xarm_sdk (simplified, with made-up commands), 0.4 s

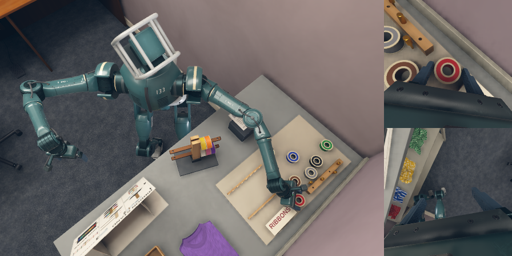R 433 -318 162, 0 0 -100, 0 -100 0, 110. L 530 731 28, 14 68 -72, 98 -20 0, 69. Base. Camera 747 260 1274, -41 -4 -91, -7 100 -1
right.set_servo_cartesian([432.5, -318.4, 162.0, -180.0, 0.0, 0.0])
right.set_gripper_position(850)
left.set_servo_cartesian([529.8, 730.6, 28.4, 179.7, -44.1, 78.4])
left.set_gripper_position(530)
base.move(0.0, 0.0, 0.0)

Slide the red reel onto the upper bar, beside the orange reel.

right.set_servo_cartesian([432.4, -318.3, 162.0, -179.9, -0.1, -0.1])
left.set_servo_cartesian([529.9, 730.4, 27.3, 179.7, -44.1, 78.5])
left.set_gripper_position(399)
base.move(-0.1, 0.1, 0.0)
